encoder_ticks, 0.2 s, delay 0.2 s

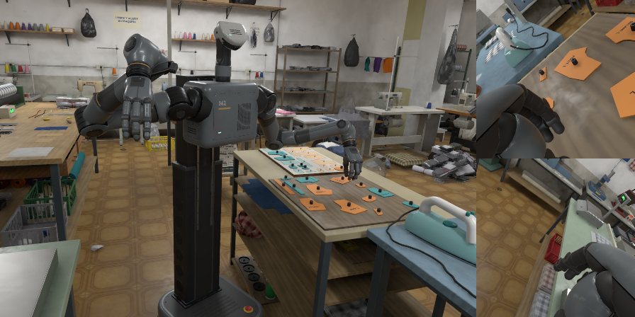R joints -37 69 73 139 77 -102 49, 331 -490 399, 0 0 -100, 82 -57 0, 96, tips 17 -13 122, 29 106 123, 6 107 125, -18 107 121. L joints -20 35 39 111 72 -87 -48, 356 527 76, -1 -1 -100, -86 51 0, 28, tips 17 -24 123, 26 -69 124, 6 -69 124, -13 -40 67. Torso joints 711. Base. Camera 1131 -904 583, -70 65 -28, 67 74 4
1624,2833,2879,3627,2919,882,2606,96,17,-13,122,29,106,123,6,107,125,-18,107,121,1820,2442,2486,3313,2866,1053,1501,28,17,-24,123,26,-69,124,6,-69,124,-13,-40,67,711,0,0,2048

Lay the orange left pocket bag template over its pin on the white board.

1624,2832,2879,3628,2919,882,2606,96,17,-13,122,29,106,124,6,107,125,-18,107,121,1997,2507,2352,3171,2854,1053,1461,28,17,-24,123,25,-69,124,6,-69,124,-13,-40,67,711,0,0,2048
